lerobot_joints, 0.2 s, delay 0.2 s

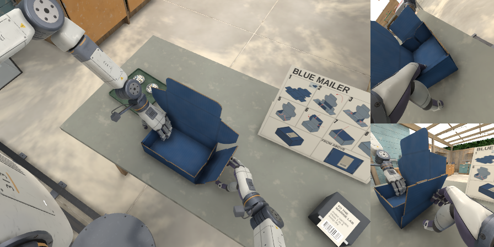R joints 51 48 -102 63 18 46 83, 523 -206 836, -9 75 -66, 82 43 37, 54, tips 15 12 124, 21 80 125, 4 82 125, -12 82 122, -27 84 109. L joints 85 22 -144 83 -8 9 85, 493 103 800, 1 7 -100, -17 98 6, 75, tips 15 -2 124, 21 -92 125, 4 -91 125, -12 -92 121, -28 -93 107. Torso joints 807. Base. Camera 227 -311 1656, 38 35 -86, 67 -74 -1
{"right_j1.pos": 51.4, "right_j2.pos": 47.6, "right_j3.pos": -101.9, "right_j4.pos": 62.6, "right_j5.pos": 18.1, "right_j6.pos": 46.0, "right_j7.pos": 83.0, "right_grip.pos": 56, "right_thumb_x.pos": 15.2, "right_thumb_y.pos": 12.3, "right_thumb_z.pos": 124.3, "right_index_x.pos": 20.7, "right_index_y.pos": 80.4, "right_index_z.pos": 125.3, "right_middle_x.pos": 3.9, "right_middle_y.pos": 81.7, "right_middle_z.pos": 125.4, "right_ring_x.pos": -12.3, "right_ring_y.pos": 81.7, "right_ring_z.pos": 121.8, "right_little_x.pos": -27.4, "right_little_y.pos": 84.0, "right_little_z.pos": 109.2, "left_j1.pos": 85.4, "left_j2.pos": 22.5, "left_j3.pos": -144.2, "left_j4.pos": 83.4, "left_j5.pos": -8.5, "left_j6.pos": 8.9, "left_j7.pos": 84.7, "left_grip.pos": 78, "left_thumb_x.pos": 15.5, "left_thumb_y.pos": -1.8, "left_thumb_z.pos": 124.2, "left_index_x.pos": 21.4, "left_index_y.pos": -91.6, "left_index_z.pos": 125.4, "left_middle_x.pos": 4.4, "left_middle_y.pos": -91.3, "left_middle_z.pos": 125.1, "left_ring_x.pos": -12.4, "left_ring_y.pos": -92.3, "left_ring_z.pos": 121.3, "left_little_x.pos": -28.0, "left_little_y.pos": -93.5, "left_little_z.pos": 107.3, "t1.pos": 807.4, "forward.pos": 0.0, "left.pos": 0.0, "turn_left.pos": 0.0}

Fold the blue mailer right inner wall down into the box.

{"right_j1.pos": 50.8, "right_j2.pos": 44.5, "right_j3.pos": -100.1, "right_j4.pos": 57.0, "right_j5.pos": 15.3, "right_j6.pos": 55.6, "right_j7.pos": 77.2, "right_grip.pos": 57, "right_thumb_x.pos": 15.2, "right_thumb_y.pos": 12.2, "right_thumb_z.pos": 124.3, "right_index_x.pos": 21.2, "right_index_y.pos": 82.2, "right_index_z.pos": 125.3, "right_middle_x.pos": 4.2, "right_middle_y.pos": 81.1, "right_middle_z.pos": 125.4, "right_ring_x.pos": -12.4, "right_ring_y.pos": 81.5, "right_ring_z.pos": 121.7, "right_little_x.pos": -27.3, "right_little_y.pos": 84.3, "right_little_z.pos": 108.9, "left_j1.pos": 85.2, "left_j2.pos": 21.2, "left_j3.pos": -145.7, "left_j4.pos": 82.6, "left_j5.pos": -8.4, "left_j6.pos": 8.8, "left_j7.pos": 85.3, "left_grip.pos": 75, "left_thumb_x.pos": 16.0, "left_thumb_y.pos": -1.1, "left_thumb_z.pos": 123.8, "left_index_x.pos": 21.3, "left_index_y.pos": -86.1, "left_index_z.pos": 126.0, "left_middle_x.pos": 5.2, "left_middle_y.pos": -90.9, "left_middle_z.pos": 125.9, "left_ring_x.pos": -12.4, "left_ring_y.pos": -92.3, "left_ring_z.pos": 121.2, "left_little_x.pos": -28.1, "left_little_y.pos": -93.5, "left_little_z.pos": 107.3, "t1.pos": 806.9, "forward.pos": 0.0, "left.pos": 0.0, "turn_left.pos": 0.0}
